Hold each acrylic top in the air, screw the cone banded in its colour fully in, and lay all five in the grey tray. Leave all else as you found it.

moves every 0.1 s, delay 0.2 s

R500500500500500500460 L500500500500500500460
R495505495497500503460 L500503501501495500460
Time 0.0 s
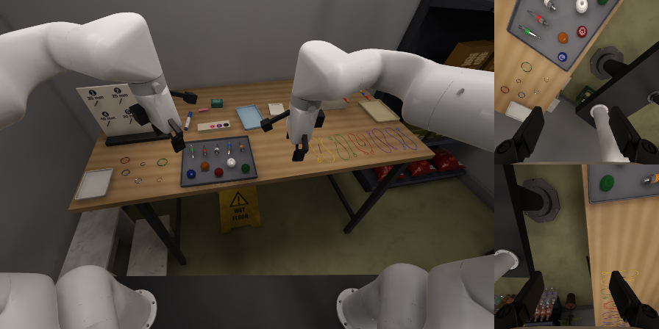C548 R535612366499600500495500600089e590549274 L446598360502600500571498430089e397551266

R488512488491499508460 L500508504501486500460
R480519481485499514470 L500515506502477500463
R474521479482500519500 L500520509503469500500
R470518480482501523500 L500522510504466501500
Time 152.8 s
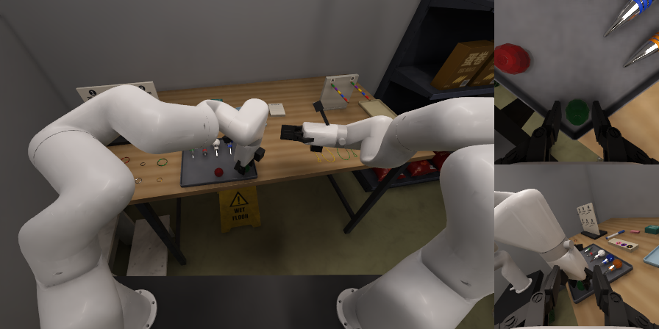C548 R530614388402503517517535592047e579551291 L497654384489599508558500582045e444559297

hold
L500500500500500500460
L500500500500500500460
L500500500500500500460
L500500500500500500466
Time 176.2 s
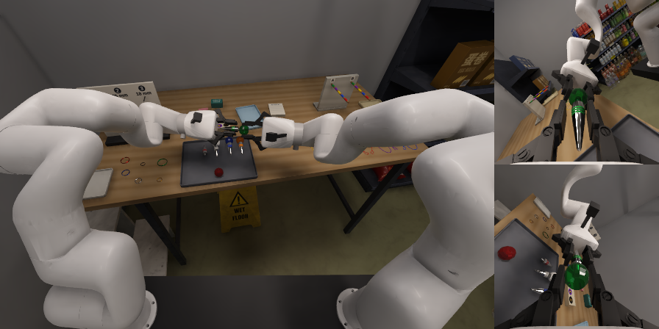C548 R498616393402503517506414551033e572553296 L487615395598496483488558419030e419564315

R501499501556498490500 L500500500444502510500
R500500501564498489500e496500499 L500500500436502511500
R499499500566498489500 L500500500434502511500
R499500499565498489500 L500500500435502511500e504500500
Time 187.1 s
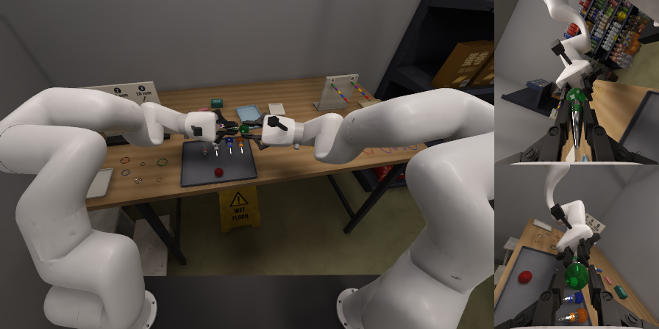C548 R498615393402503517513447584033e570554295 L487616395598497483495589454019e420564315

R500500500446501509500 L500499500554498490500
R500501499438502510500 L501500500562498489500
R500501500436502510500 L501500500564498489500
R500500499436502510500 L500500500564498489500
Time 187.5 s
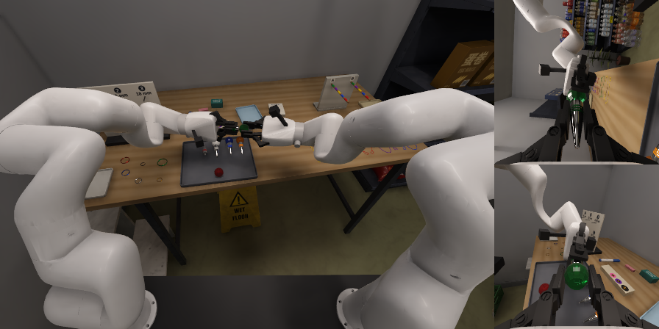C548 R498615393401503517517495598033e570554295 L487615395598496483504600501019e420563315

R499500500436502511500 L500499500564498489500
R499500499436502511500 L500499500564498489500
R500500499437502511500 L500500500563498489500
R500500499436502511500 L501500500564498489500e503500500
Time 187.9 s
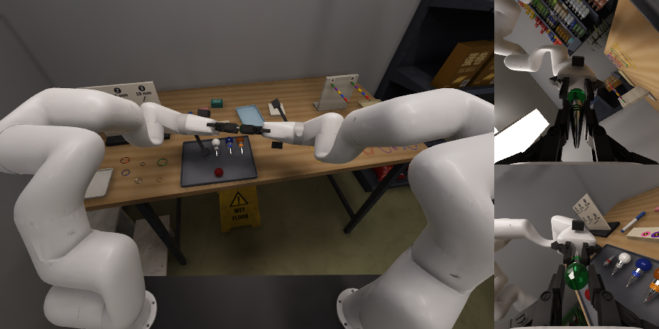C548 R498615393402504517514573567033e570553295 L487615395598497483515563576019e419563315

R500500500436502511500 L500500500564498489500
R500500500436502511500 L500500501563498489500
R500500500437502510500e497500500 L500500501563498488500
R500500499436502510500 L500500500564497488500
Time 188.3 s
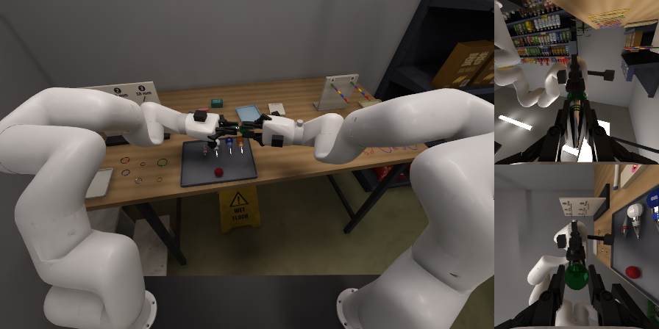C548 R498615393402503517501599489033e571553295 L488615395598497483517482597019e420563315

R500500499436502511500 L500499500564497488500
R500500500436502512500 L500499501564497489500
R500500500436502511500 L500499501564497489500
R499501500436502511500 L500500501564497489500
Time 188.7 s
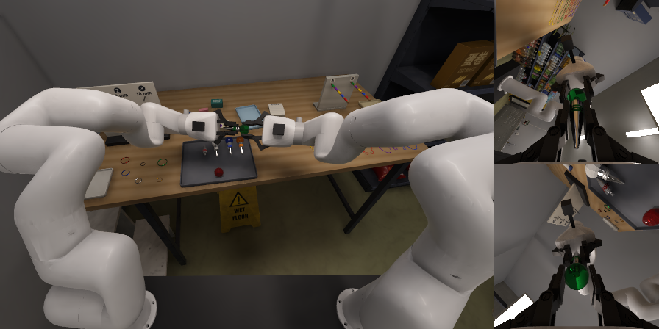C548 R498615393402504517488556418033e570553295 L488615395598496483506413550019e420563315

R499500499437502510500 L500499500563498488500
R500501499436502511500 L500500500564498489500e503500500
R500501499436502511500 L501500500564498488500
R500501499436502511500 L501499500564497489500
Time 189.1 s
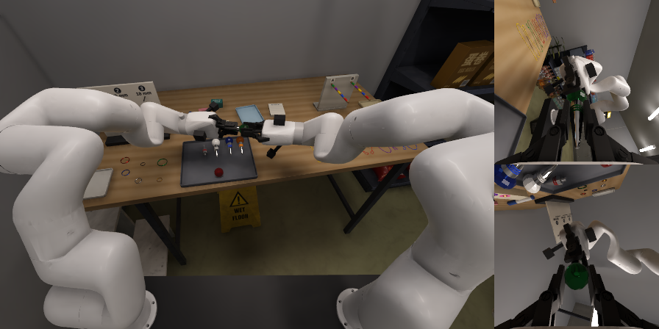C548 R498615393402504517483473405033e571553295 L488615395598497482491406467019e419563315

R500501500436502510500 L500500501564497488500
R500500499436502510500 L501499500564497489500
R500500500445502509500 L501499501554498491500
R499500500461501507500 L500499501538498494500
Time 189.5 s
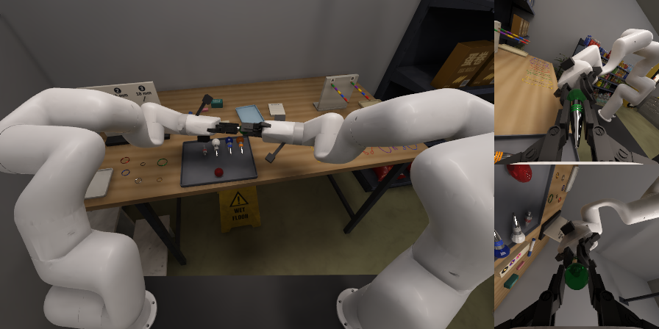C548 R498615393402503517490409459033e571553296 L488616395598496483482465408019e420563315

R500500500477500504500 L500499501523499496500
R499500499487500502500 L500501500514499497500
R499499499493500501500 L500501500508500498500
hold
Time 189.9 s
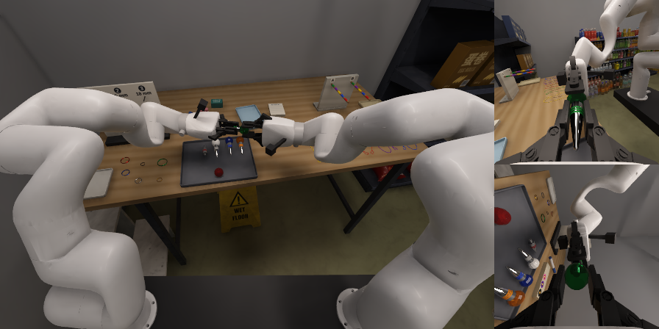C548 R498616393402504517497400506033e572554296 L488615395598496483483513402019e419563315

hold
hold
L500501501500500501511
R499498499500499501500
hold
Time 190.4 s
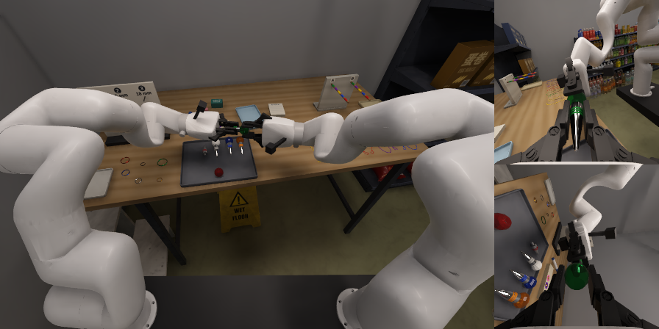C548 R498616393402504517498401511033e572553296 L488615395598496482483518403019e419564315

hold
L501500499500499501500
L500500499505497509500
L500500499511495518500
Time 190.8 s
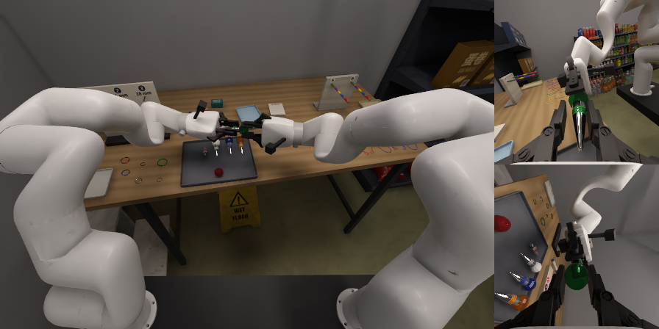C548 R498615393401504516498401511033e572553296 L488615395598497482483518403030e419564315

L500498499514493527500
L500499499514490533500
L500499499514488538500
L499498499514486542500
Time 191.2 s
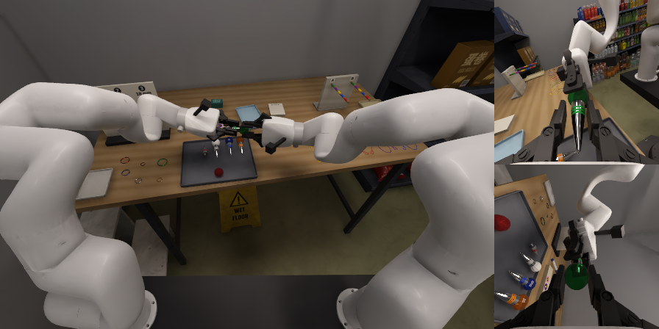C548 R498615393401504516498401511033e572554296 L488615395598517489484526405030e420558307

L499499499512484543500
L500496499512483542500
L501495499511484540500
L502496499510485537500
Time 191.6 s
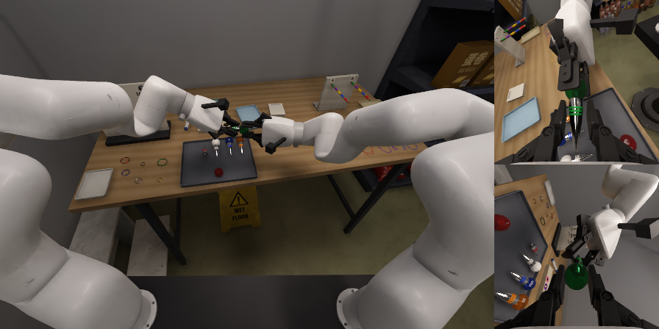C548 R498615393401504516498401511033e572554296 L487616395576564511485534407030e421551287

L502497500509486533500
L503498500508488527500
L501498500505492517500
hold
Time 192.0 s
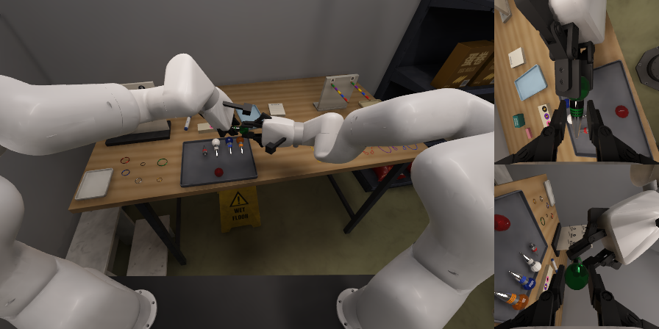C548 R498615393401504516498401511033e572553296 L488614394535588532485539409030e421550280

hold
hold
L500501500
hold
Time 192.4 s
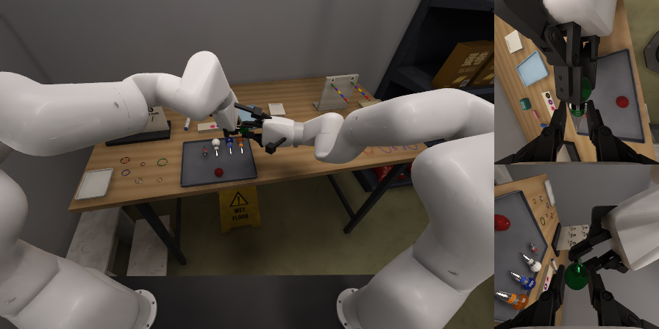C548 R498615393401504517498401511033e572553296 L488613394519591538486541410030e422550281

L500501500500500500470
hold
hold
R500500499500500500500
L499499501
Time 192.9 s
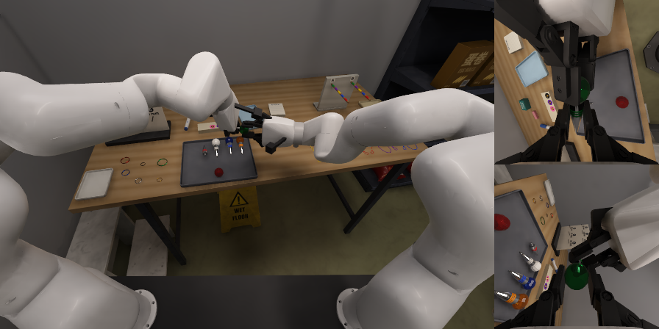C548 R498615393401504517498401511033e572553296 L488614394519591538486541410019e422550281

hold
hold
L499500501500499500500
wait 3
R500500500500500500514
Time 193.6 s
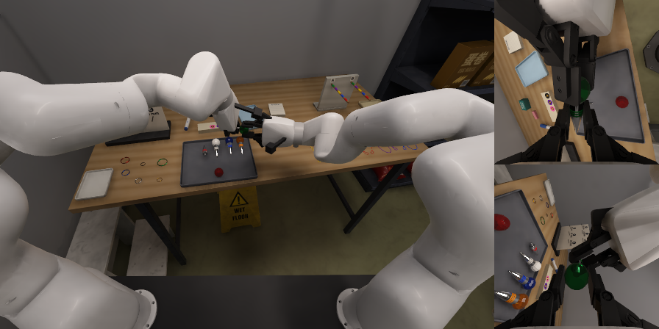C548 R498615393402504517498401511033e572553296 L488614394519591538486540410019e422550281

hold
hold
hold
R504500499 L499500500
R510500498 L494500501500499500500
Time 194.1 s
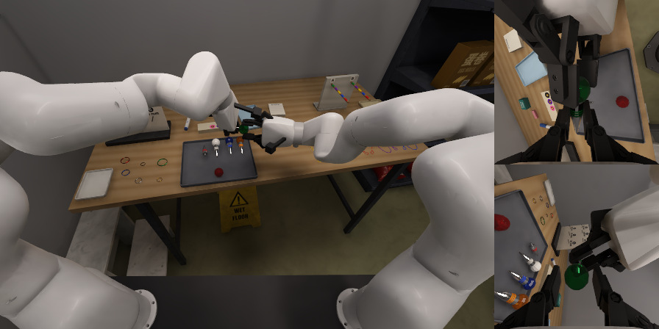C548 R498615393401504517498401511047e572553296 L488614395519591538486540410019e422550281

R521500497 L488503502499495499500
R531499496 L481506504499488497500
R537499495512499498500 L476511506498480495500
R539498495534499494500 L473515507497472493500
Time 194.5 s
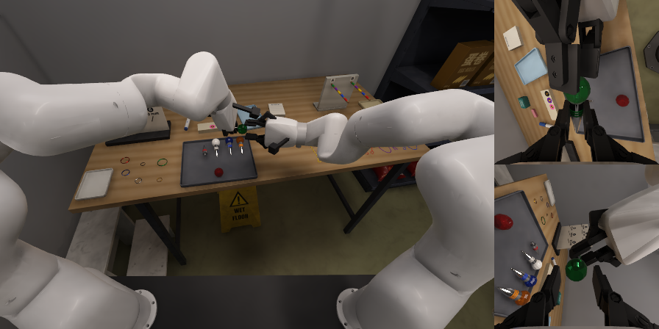C548 R501615393402504517498401511047e573553295 L486614395518591538488540409019e422550281

R529499495553497491500 L472517508496467491500
R517499497561497490500 L470520508496465490500
R504500500562497489500 L470519509497465490500
R499500500562497489500 L469520508496464491500
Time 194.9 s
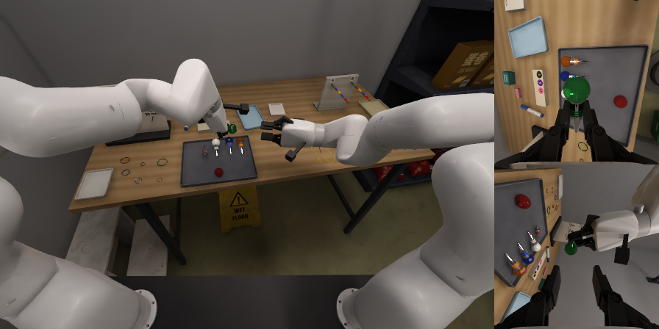C548 R515615391402504517492404474047e577552292 L476619398513591540523536410019e421550280

R499500500562498490500 L469520508496463491500
R500499500562498490500 L470519508496464491500
R500501500562498490500 L470519508496464490500
R500500501562498489500 L470519508496464490500
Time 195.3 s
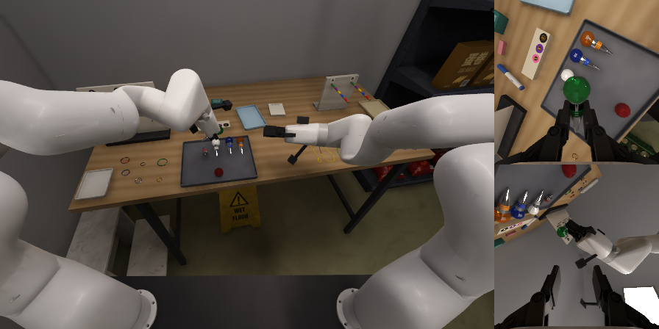C548 R516614391402504517483456412047e577552292 L464627401505592539566526430019e421550282

R500500500561498489500 L470519507496464491500
R499499499562497489500e496500499 L470519508496464491500
R501500500562498489500 L472520508496466491500
R500501501561498490500 L475522507497470492500
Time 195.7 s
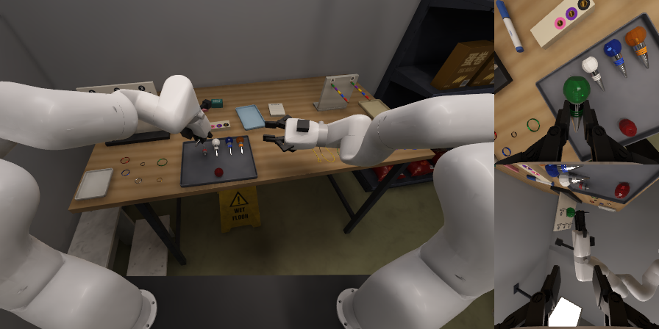C548 R516615390402504517486537408047e577552292 L453634404499594535594513468019e421550286

R500500500562498490500 L481525505498476494500
R500500500562497490500 L487529503499484496500
R500500500562498489500 L494529501499493498500
R500500500562498489500 L498526500
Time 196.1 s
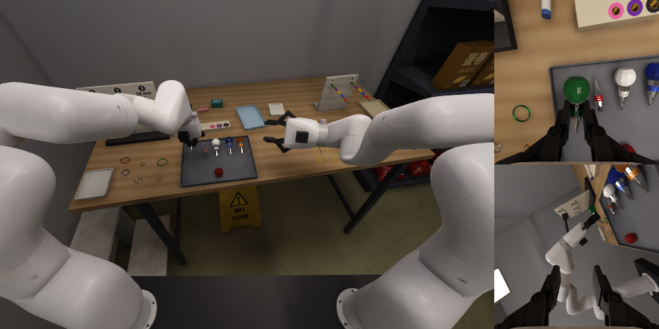C548 R516615391402504517496590456047e576552292 L444642406496595530600502505019e421552291

R499500499562498489500 L499519500
R500500500561497490500 L500512500
R500500500549498492500
R500500501527499495500 L500502500
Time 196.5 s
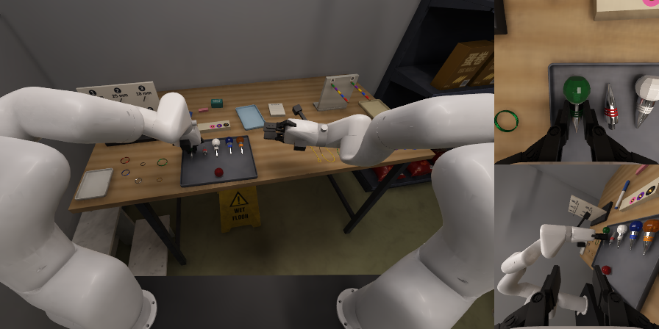C548 R516615390402504517511588546047e577552292 L441653407496596529599500515019e422553296

R501500500509500498500 L500500499500499500500
hold
R500500500
L500500500500500500526
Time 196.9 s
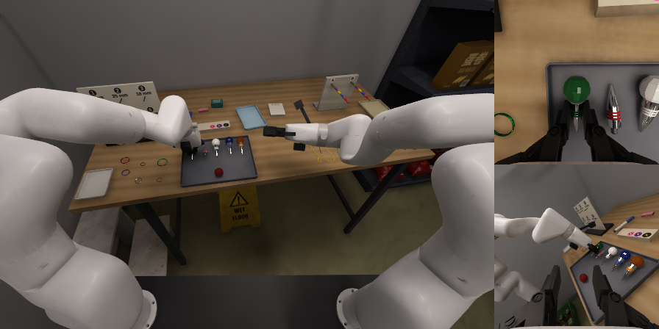C548 R516615391402504517516558580047e577552292 L441654407496596529599500515019e422554297

hold
hold
hold
R500500500501500500500 L500498500
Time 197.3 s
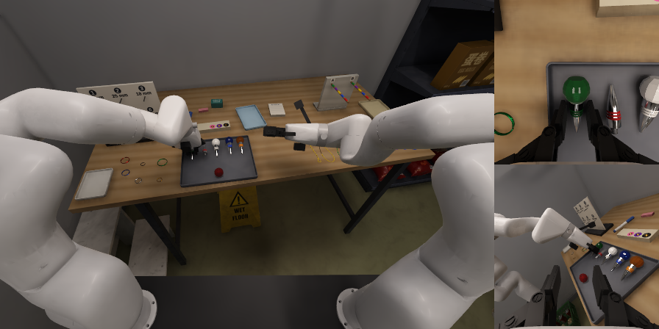C548 R516615391402504517516558579047e577552292 L441654407496596529599500516037e422554297

R500500500508499499500 L500486500
R500500500515499498500 L502472499
R500500500519499497500 L508462494499497500500
R500500500519500497500 L518466483497492499500
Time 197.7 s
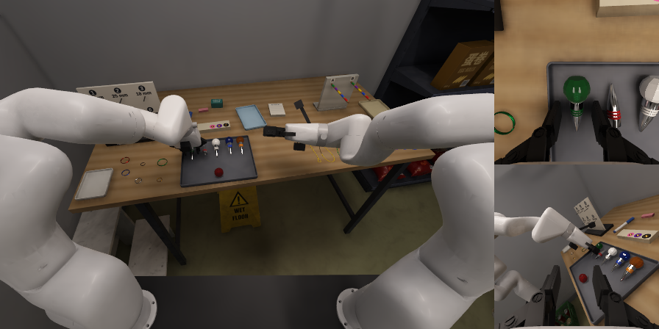C548 R516615390401504517516556581047e577552292 L441653407495596528599500516045e422553296

R500500500513500498500 L533477471495485498500
L544488460494479498500
L552498452492475498500
L552501450492474497500
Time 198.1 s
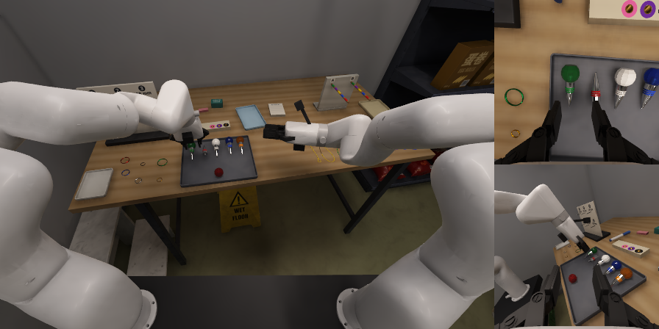C548 R516615391402504517517535592047e577552292 L447640401495596526597499525045e421551289

L545503458493477497500
L535506467495482498500
L521508480496489499500
L510509490
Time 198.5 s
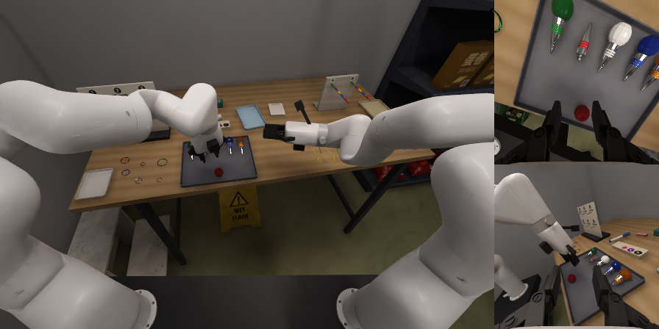C548 R516615391402503517517534592047e577552292 L466640384492599515584499555045e423550284

hold
L501503499500500500500
hold
hold
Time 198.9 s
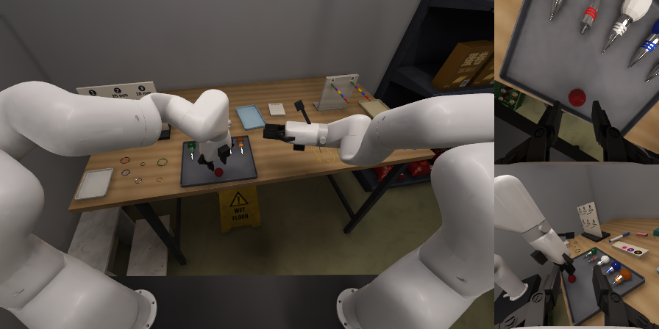C548 R516615391402503517517534592047e577552292 L472643378491599511578500563045e424551285

hold
hold
hold
L500499501
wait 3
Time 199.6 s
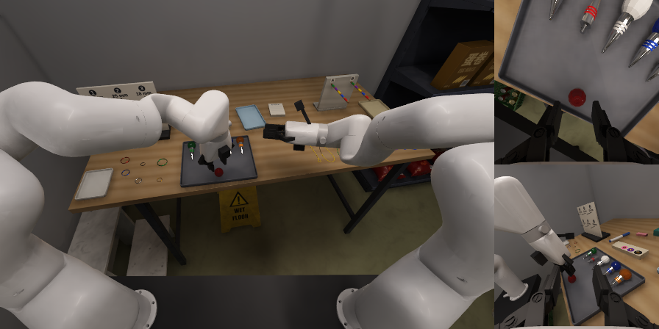C548 R516615391402503517517534592047e577552292 L472643378491599511578500563045e424550285

L500510501
L500519501
L500527500
L500524500
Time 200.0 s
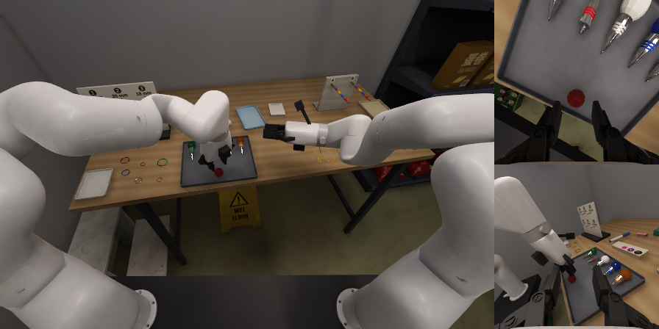C548 R516615391402503517517534592047e577552292 L472644379491599511578500563045e424551285

L500518500
L500513500
hold
L500502500
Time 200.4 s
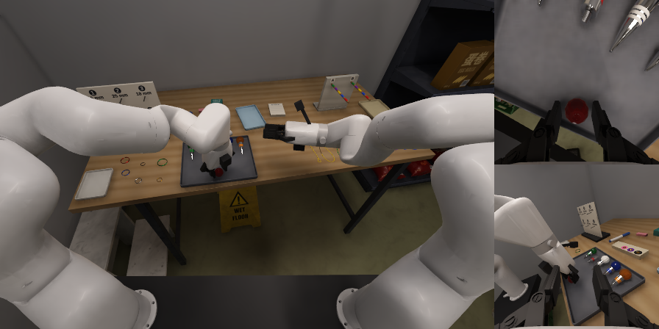C548 R516615391402503517517534592047e577552292 L472653379491599511578500563045e426552288

hold
hold
hold
L500500500500500500460
L500500500500500500460
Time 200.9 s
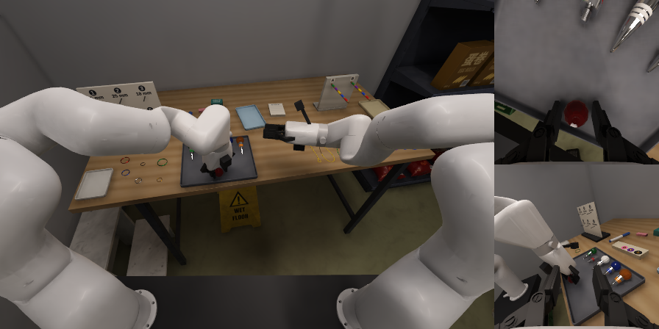C548 R516615391402503517517534592047e577552292 L472654379491599511578500563045e426552289

L500500500500500500460
L500500500500500500466
hold
hold
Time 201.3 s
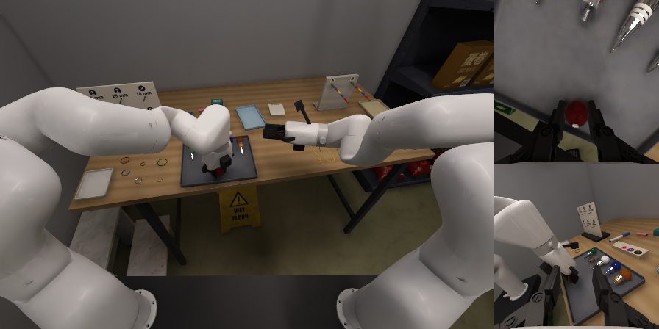C548 R516615391402503517517534592047e577552292 L472654379491599511578500563033e426552289

L500493500
L500481500
L502467502500500497500
L505460503500501493500
L509463506501504484500
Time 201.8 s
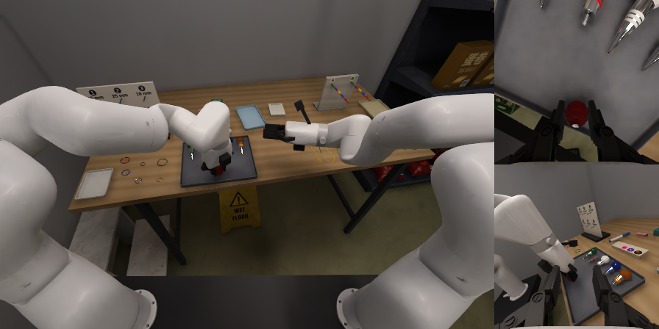C548 R516615391402503517517534592047e577552292 L472649379492599511578499563033e425551288

L515469509502506474500
R498500500 L518476512502508465500
R493500501 L520480514503509461500
R490500501 L521480515504510458500
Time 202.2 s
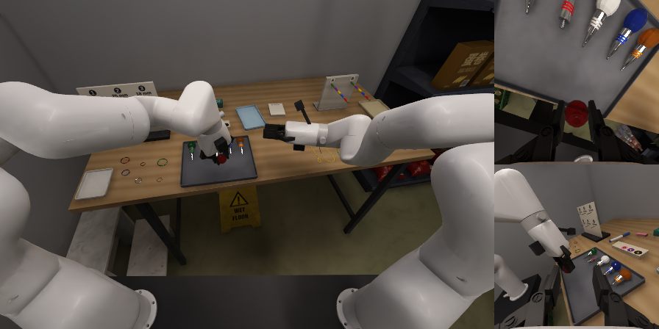C548 R516615391402503517517534592047e577552292 L477636381516598512579480558033e422550282

R489501501 L522479515504510457500
R492501502 L521480515503509457500
R491501502 L521479516503509456500
R490500501 L521479515504510457500
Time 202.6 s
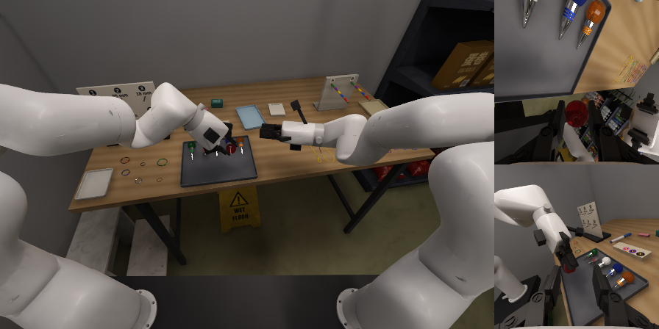C548 R513615391402503517517534592047e576552293 L485628386565575510564439547033e420550282

R492501502 L520478515504510457500
R491500501 L518478514504509460500
R489501502 L514482512503507465500e507519543
R490500501 L510488508502505474500
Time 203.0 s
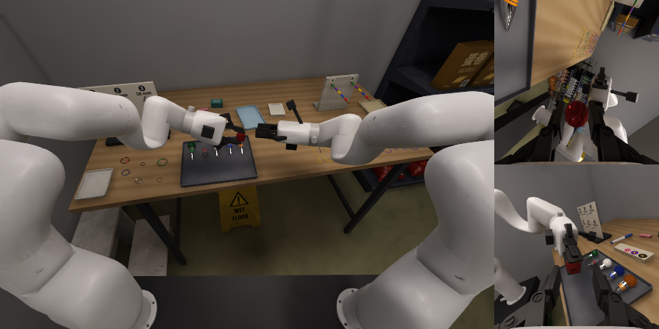C548 R510615392402503517517534592047e575552293 L492621391593536503532413538033e421553294

L505495504
hold
hold
hold
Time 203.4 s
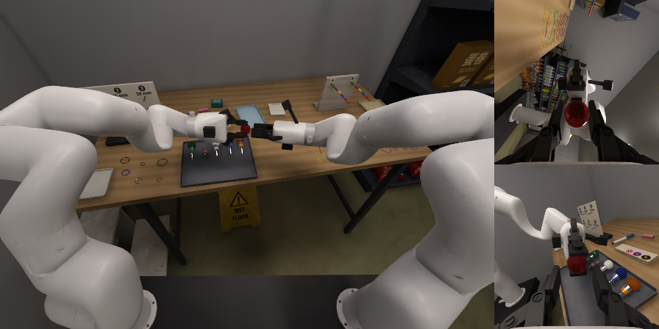C548 R506615392401503517517534592047e574553294 L496615394600502497503406534033e423558306

hold
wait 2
L500501499
hold
hold
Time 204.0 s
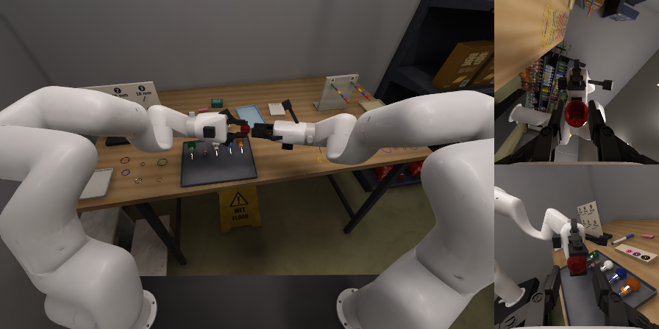C548 R507615392402503517517534592047e574553294 L496615394600502497503406534033e423558307

hold
R494500501
R488501502
R482501502
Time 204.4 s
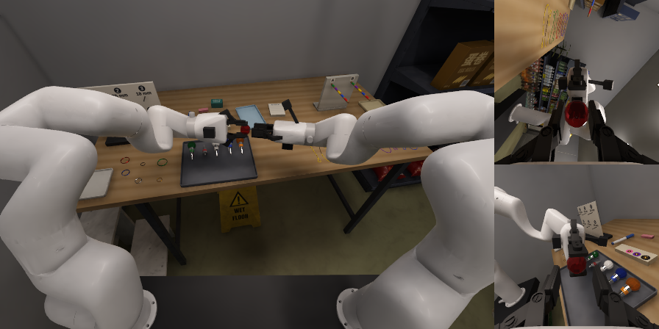C548 R507615392402503517517534592047e574553294 L496616394600502497503406534033e423558307

R483502502
R486501502
R489501501
hold
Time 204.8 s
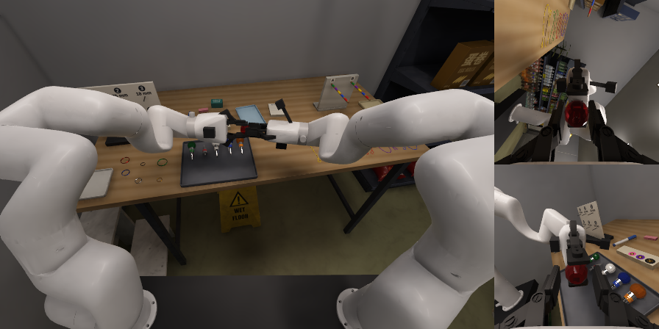C548 R501615393402503517517534592047e572553295 L496616394600502497503406534033e423558307

hold
hold
R500501500500500500460
R500500500500500500460
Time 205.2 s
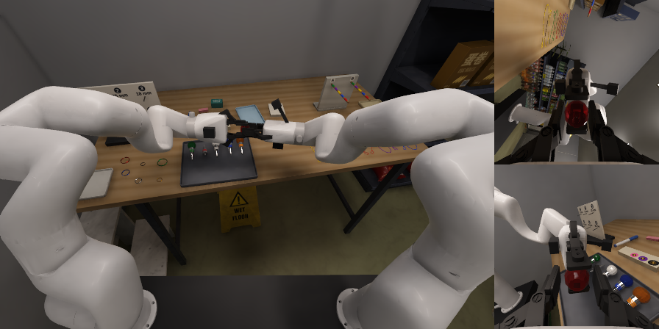C548 R499615393401503517517534592047e571553296 L496616394600502497503406534033e423558307

R500500500500500500460
R500500500500500500467
hold
R500500500
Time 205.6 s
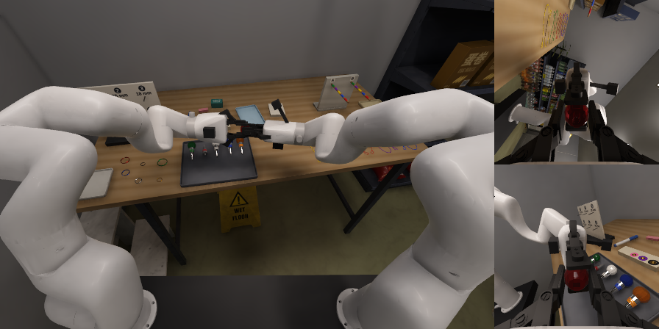C548 R499615393401503517517534592033e571553296 L496616394600502497503406534033e423558307

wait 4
L500500500500500500510
hold
hold
hold
R503500499501500500500 L498500501
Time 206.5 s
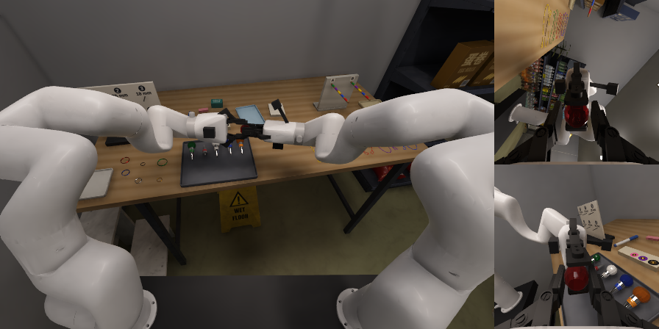C548 R499615393401503517517534592033e571553296 L496616394600502497503406534043e423558307

R510499498502500500500 L493501501500500501500
R518499498509500498500 L486504503501500506500
R526498497520499496500 L480507505503499513500
R528499495534498494500 L476512504506497523500
R530498495547498492500 L473518500510492533500
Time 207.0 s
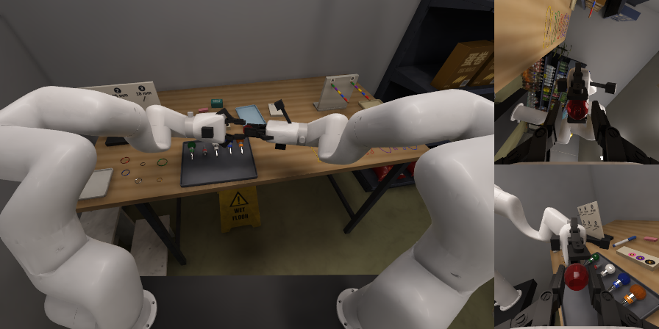C548 R502615393402503517518530594033e573553295 L494616395600504497505406534043e423558306

R526498496550498492500 L470521498512489539500
R520499496546498492500 L467523498512488542500
R512500498532498495500 L466522502510489543500
R506499499517499497500 L466522505509490543500
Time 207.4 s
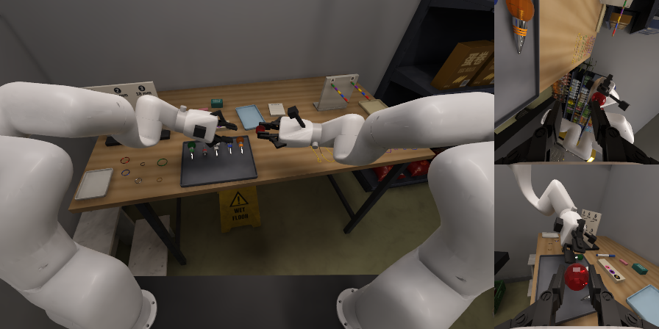C548 R513615391402504517516475595033e576552293 L484623395591540507538411526043e421553295

R502500501 L467519510507491542500
L466521513504493542500
R499500500500500500500 L468519517502496541500
L469520521501499540500
